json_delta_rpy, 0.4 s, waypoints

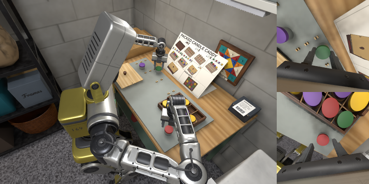R 373 -101 86, 0 0 -100, 89 -45 0, 62. L 483 412 61, 0 0 -100, 89 -45 0, 46. Base. Camera 117 -467 818, 15 65 -74, 97 -23 -1

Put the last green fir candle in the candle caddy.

{"right": {"position": {"x": 0.0, "y": -0.2, "z": 0.1}, "rotation": {"roll": 0.0, "pitch": -0.1, "yaw": -0.1}}, "left": {"position": {"x": 5.8, "y": -30.1, "z": 60.9}, "grip": 0.33}, "base": {"forward": -0.1, "left": 0.0, "turn_left": 0.0}}
